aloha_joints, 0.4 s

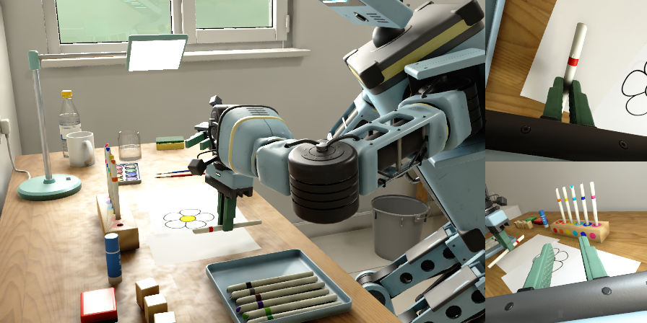R joints 61 18 -17 100 -93 54 -48, 600 -67 129, 41 91 -6, 91 -41 -1, 34. L joints 109 50 -77 116 76 -95 -79, 489 231 44, 8 4 -100, 60 -80 2, 10. Torso joints 291. Base. Camera 363 1164 461, 9 -95 -29, -100 -9 -1
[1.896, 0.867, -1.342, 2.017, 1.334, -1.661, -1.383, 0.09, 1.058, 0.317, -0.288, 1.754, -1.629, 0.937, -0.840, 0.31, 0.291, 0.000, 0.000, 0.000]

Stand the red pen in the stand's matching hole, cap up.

[1.980, 0.834, -1.425, 2.150, 0.958, -1.718, -1.330, 0.00, 1.059, 0.317, -0.288, 1.754, -1.630, 0.937, -0.839, 0.31, 0.291, 0.000, 0.000, 0.000]
